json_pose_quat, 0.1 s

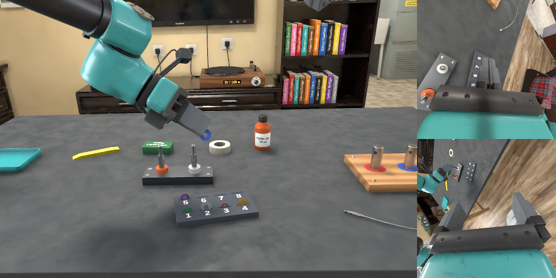R 446 -276 1145, 65 19 -74, -30 -83 -48, 94. L 810 15 949, 30 -76 -58, -69 -59 41, 0. Camera 295 -247 1155, 83 40 -38, 42 -91 -3
{"right": {"position": [0.446, -0.276, 1.145], "rotation": [0.184, -0.903, 0.228, -0.314], "gripper": 0.094}, "left": {"position": [0.810, 0.015, 0.949], "rotation": [0.348, 0.841, -0.287, 0.300], "gripper": 0.000}}

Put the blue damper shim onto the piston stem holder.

{"left": {"position": [0.815, 0.036, 0.957], "rotation": [0.405, 0.838, -0.235, 0.281]}}
